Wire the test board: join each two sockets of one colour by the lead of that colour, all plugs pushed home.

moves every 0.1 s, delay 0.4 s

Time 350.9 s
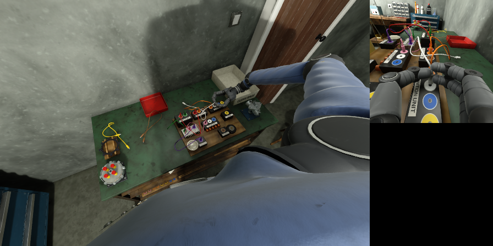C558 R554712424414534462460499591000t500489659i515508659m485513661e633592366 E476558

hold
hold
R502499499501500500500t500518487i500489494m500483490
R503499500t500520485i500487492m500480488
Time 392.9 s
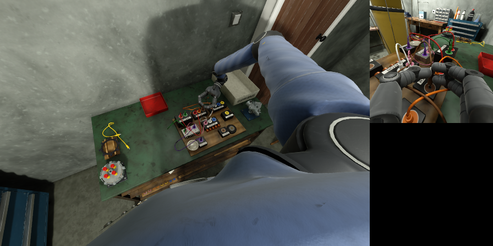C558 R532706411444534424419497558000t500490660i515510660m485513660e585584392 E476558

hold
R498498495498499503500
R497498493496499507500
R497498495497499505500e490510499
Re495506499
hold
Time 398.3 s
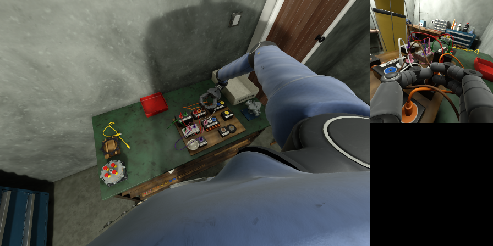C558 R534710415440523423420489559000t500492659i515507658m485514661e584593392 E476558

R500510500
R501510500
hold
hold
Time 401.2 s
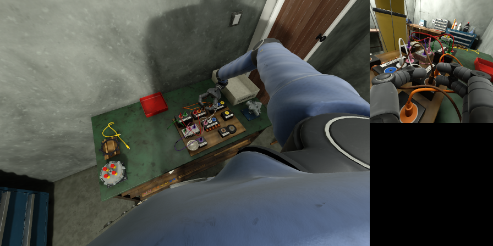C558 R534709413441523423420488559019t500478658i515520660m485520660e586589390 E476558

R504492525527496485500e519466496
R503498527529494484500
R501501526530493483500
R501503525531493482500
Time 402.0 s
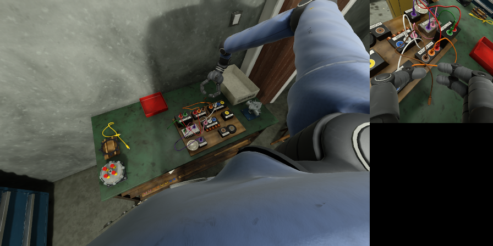C558 R539696430461576449411483542022t500477658i515522660m485521660e607553388 E476558

R503529519512496491500e490535504
R503525512e492532502
R502514504e497523500
R500503500e498511500
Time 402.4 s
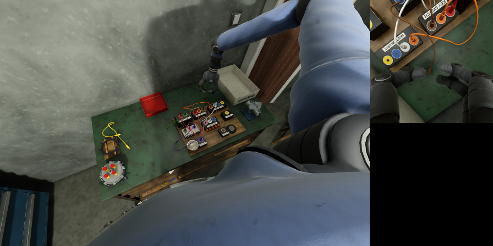C558 R542703445492599489403495524022t500477658i515522660m485521660e605548389 E476558

Re497505501
R498498497501500500500
hold
hold
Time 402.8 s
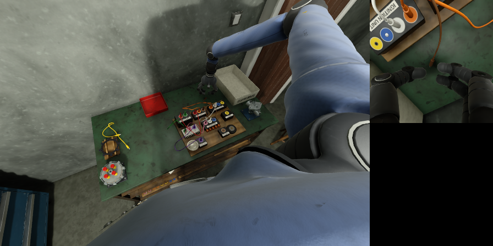C558 R543714452500600499402500520022t500477658i515522660m485521660e603559389 E476558

R500499499
hold
hold
hold
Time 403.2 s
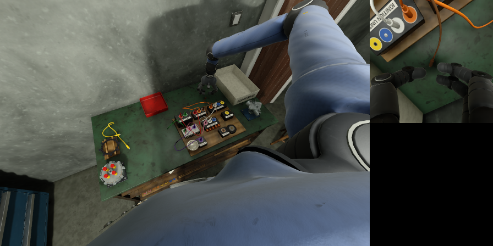C558 R543714452500600500402500520022t500477658i515522660m485521660e604559389 E476558

R499505498494503502500e492518502
R499512497487507504500e484529503
R500516497482510506500e473535507
R500515498479512507500e462536508
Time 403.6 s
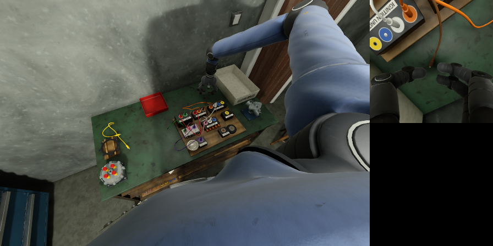C558 R543714452500600500402500520022t500477658i515522660m485521660e603559389 E476558

R499516496479512507500e453539508
R498516495483510506500e450539507
R497515494490505504500
R496511495
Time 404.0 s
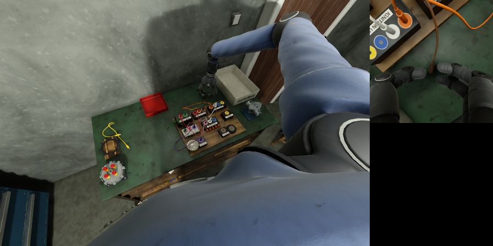C558 R542719451494598483404499529022t500477658i515522660m485521660e598568391 E476558

R499506495
hold
hold
hold
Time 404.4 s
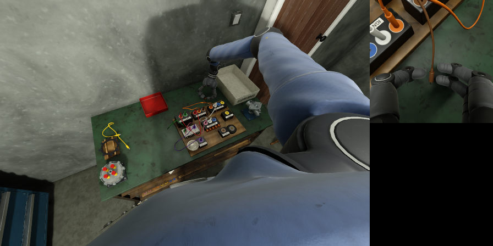C558 R541728448481590460410500543022t500477658i515522660m485521660e583582392 E476558

hold
R499498498t500505500i500495500m500495500
hold
Rt500505500i500495500m500495500
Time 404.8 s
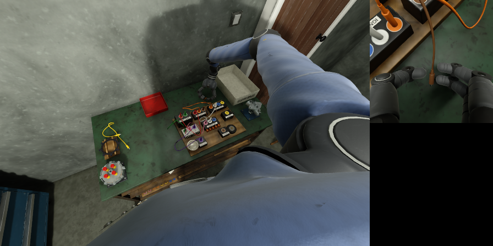C558 R541729448481590460409499542022t500477658i515522660m485521660e582583392 E476558

Rt500503500i500495500m500495500
Rt500503500i500495500m500495500
Rt500503500i500495500m500495500
Rt500503500i500495500m500498500
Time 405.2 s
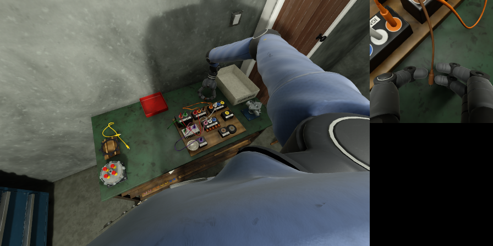C558 R541729448481590460409500542014t500482658i515518660m485517660e582583392 E476558

Rt500498500i500495500m500501500
Ri500495500
Ri500495500
Ri500495500
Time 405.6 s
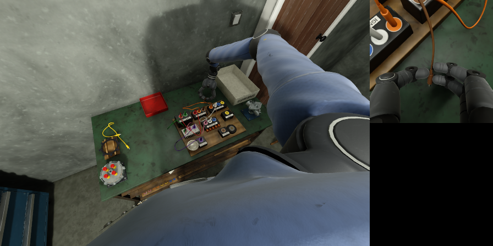C558 R541729448481590460409500542006t500484659i515512660m485513661e582583392 E476558

Rt500501500i500498500m500499500
Rt500506498i500497498m500495498
Rt500510495i500495496m500492496
Rt500507497i500496497m500495497
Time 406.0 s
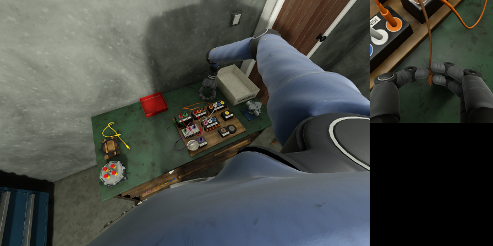C558 R541729448481590460409500542006t500482659i515507661m485514661e582583392 E476558

Rm500495498
Rt500503499i500498499
Rm500497499
hold
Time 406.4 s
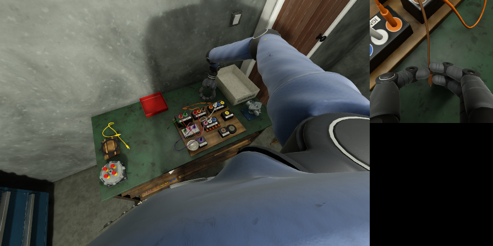C558 R541729448481590460409500542002t500485658i515505660m485513660e582583392 E476558

hold
R500497497m500496498
R500494497
R500490497
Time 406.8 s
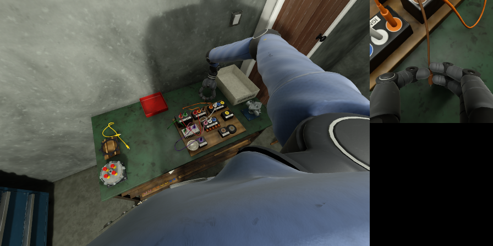C558 R541729448481590461409500542002t500485658i515505660m485513660e582583392 E476558

R500482498500501500500
R500472498
R500460498501503500500
R500448497503506500500
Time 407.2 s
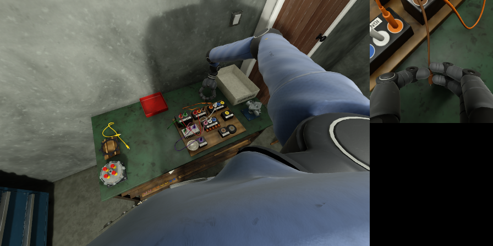C558 R541728447481590461409500542002t500485658i515505660m485513661e583582392 E476558

R501442496505508503500e549465488
R501445496506510507500e555468480
R501450495506511511500
R502453494505512514500
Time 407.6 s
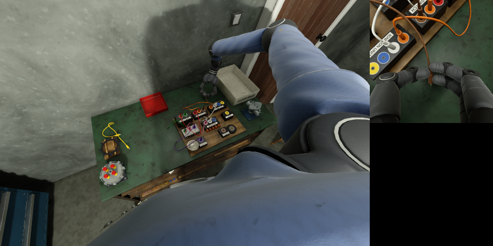C558 R541714447480591463411499546001t500485658i515505660m485513660e591575391 E476558

R503455493504512515500
R503456491504512516500
R504456488504513518500e556499455
R505455485504513520500e555499449
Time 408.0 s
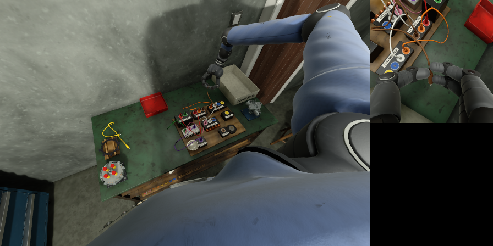C558 R541691447465591476420484558001t500485658i515505660m485513660e618561382 E476558

R507457479502513521500e551500447
R509461472500513522500e548501444
R511466465499512523500
R514473455498512525500
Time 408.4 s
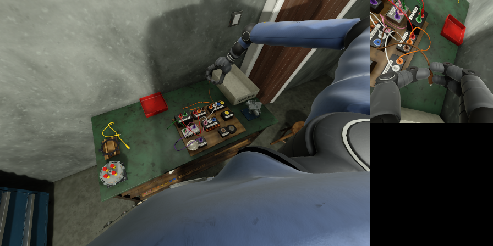C558 R542671443441580491439463570001t500485658i515505660m485513660e644558364 E476558

R517480448495511526500
R519488442491509526500
R518495441489506522500
R517502441487505516500
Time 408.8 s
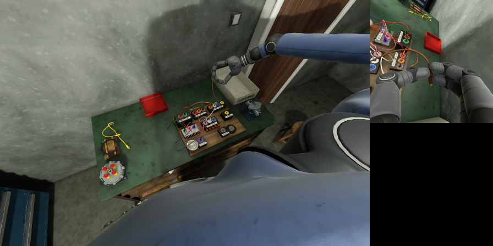C558 R546655431419558505467448579001t500485658i515505660m485513660e666558339 E476558

R516509441486504510500e511491471
R516518442486503506500e509495476
R515527447486503504500e505498486
R513539455487503502500e499502502
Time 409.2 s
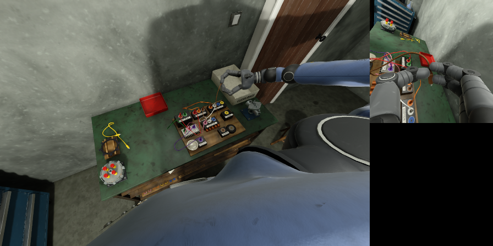C558 R553650407406531511495454589001t500485658i515505660m485513660e678553317 E476558

R509547465488503501500
R507554473488502501500
R505556480490502501500
R503557485491502501500
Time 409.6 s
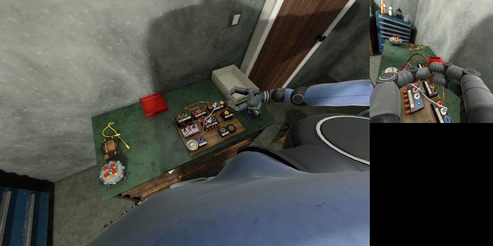C558 R559657386404526511503472596001t500485658i515505660m485513660e683550306 E476558

R502555489493502501500
R501549493496501500500
R500540495498501499500
R500529497
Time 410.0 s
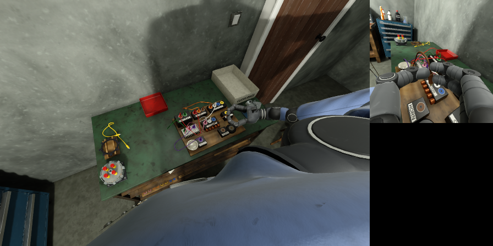C558 R563684373404526510508491599001t500485658i515505660m485513660e679556316 E476558

R500517498
R499506499
hold
hold
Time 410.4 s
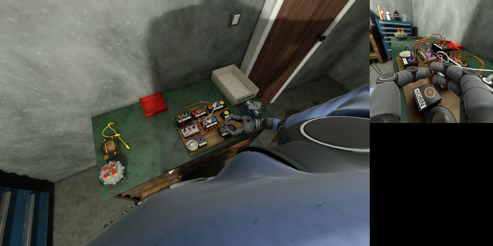C558 R564705370404526510510497599001t500485658i515505660m485513660e670571330 E476558

hold
hold
hold
hold
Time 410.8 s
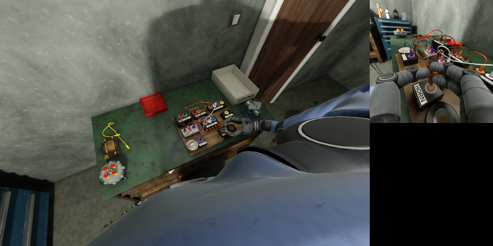C558 R564708371404526511510497599001t500485658i515505660m485513660e668575333 E476558

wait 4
R499502501495501501500
R499506503491502501500
R498506502494502501500
R498504501e498509500
R498502499e500508497
R498501498
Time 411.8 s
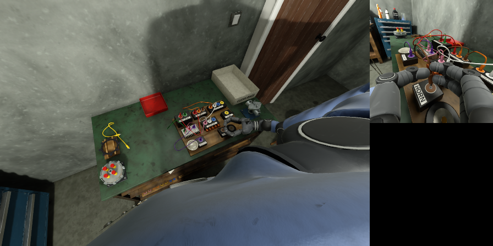C558 R564709371404526510511500599001t500485658i515505660m485513660e668575333 E476558

R498500499
R499500499
R501501499
R503501499
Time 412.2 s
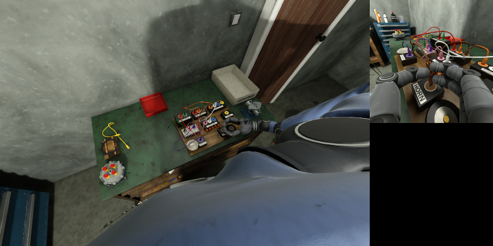C558 R563712372404526510512506599001t500485658i515505660m485513660e667578333 E476558

R504500499
R504500499
Rt500504498m500496498
Ri500497498
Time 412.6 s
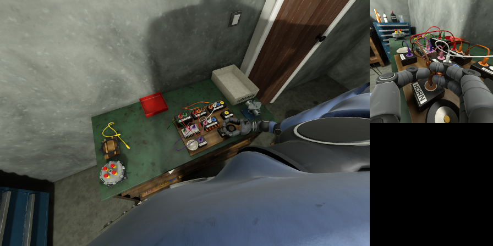C558 R563712372404526511513506599001t500485658i515505660m485512660e667579333 E476558

Rt500505497m500495498
Rt500506497i500496498
hold
Rt500507496m500494497
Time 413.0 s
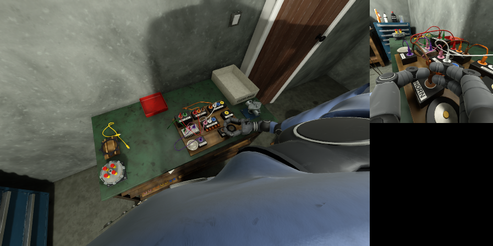C558 R564713372404526511513506599001t500485659i515505660m485512660e667579333 E476558

R500499499499500500500i500495498
R500499500498500501500t500508496m500493497
R500499500497500502500i500495497
R500501500t500509495i500494497m500492496
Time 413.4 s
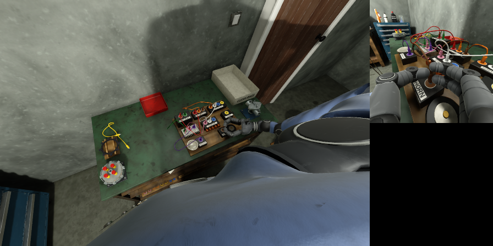C558 R565713372404526511513506599001t500485659i515505659m485512660e667579333 E476558

R500503500t500510495
R500505499
R500506498t500511494i500493496m500491495
R501508498
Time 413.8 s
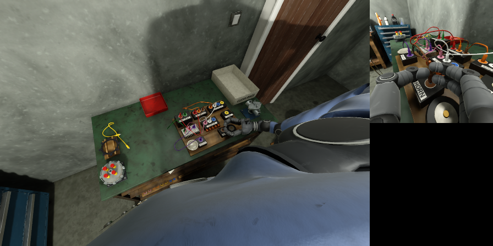C558 R565713372403524510512510599000t500485659i515504659m485512661e667580333 E476558

R501508499t500512493m500490495
R501507499i500492496
hold
Rt500513492i500492495m500489494
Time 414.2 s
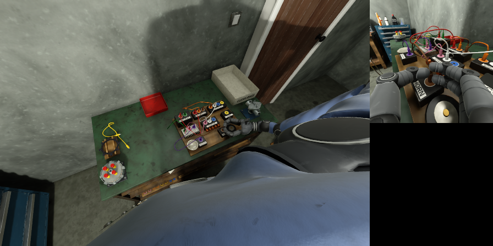C558 R565714373403524510512510599000t500485659i515504660m485512660e666582334 E476558

hold
hold
R500503499t500515491i500491494m500488493
R500500499i500491495
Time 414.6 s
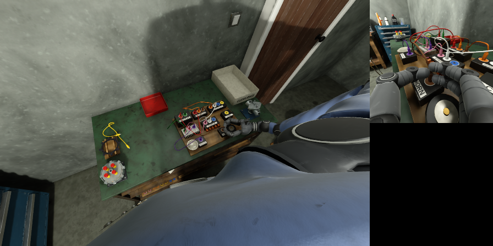C558 R565715373403524510512510599000t500485659i515503659m485512661e666583335 E476558

R499499500t500510494i500497497m500492495
Rt500500498i500509500m500501498
Rt500494499i500515500m500507499
Rt500493500i500517502m500509500
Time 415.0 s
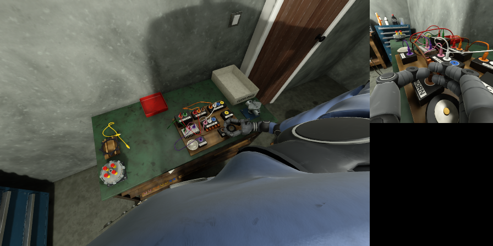C558 R565715373403524510512510599000t500485659i515503659m485512661e666582335 E476558

Rt500493501i500512502
Rt500497501i500505501m500503501
R500498498m500501500
Rt500501500
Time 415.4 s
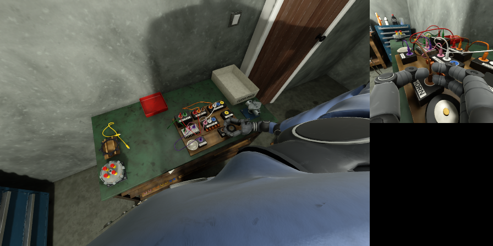C558 R565714373403524510512510599009t500482658i515512659m485515659e666582334 E476558

hold
hold
hold
R505488499t500498500i500501500m500501500
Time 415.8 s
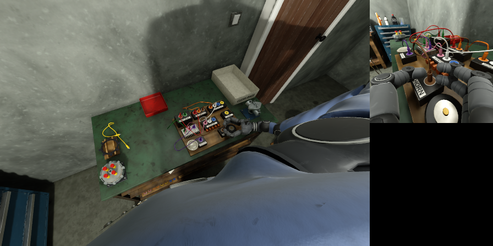C558 R565715372403524510512510599020t500478659i515520660m485520660e666582334 E476558

R510476500501500499500
R509468501504499493500
R505465501506497488500
R502464500508496485500
R499466501509495481500
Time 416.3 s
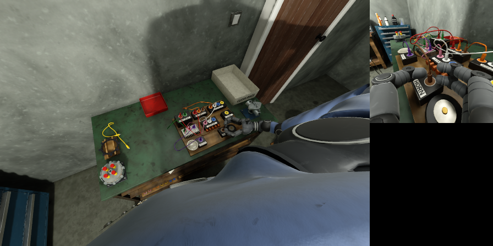C558 R567711372404524510513510599021t500478659i515521660m485521660e667580333 E476558

R496469502510493479500
R495470502510491478500
R491470503510489476500
R487469504510487473500
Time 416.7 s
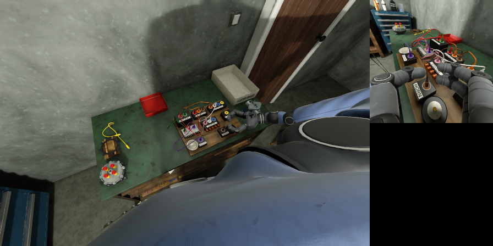C558 R569697373409541510510497600022t500477659i515521660m485521660e676561322 E476558

R482471506509485471500
R476474507508484471500
R473477507507484472500
R474482507504485475500
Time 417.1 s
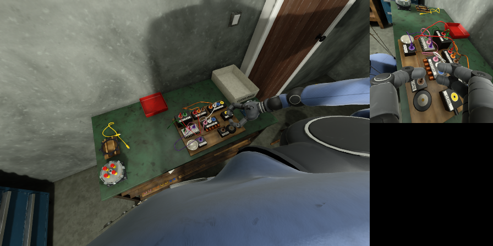C558 R567685375427568507492480598022t500477659i515521660m485521660e682548309 E476558

R475485507502485478500
R474486507502486480500
R473486506501488481500e455522565
R472487506499489483500
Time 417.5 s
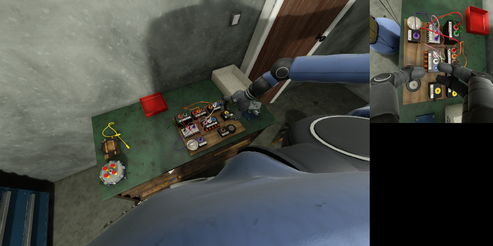C558 R559675378459591504460478589022t500476659i515521660m485521660e679551317 E476558

R471488507499490484500
R470488506499493488500e453502551
R469487507e460491539
R479491504500499497500e478489522
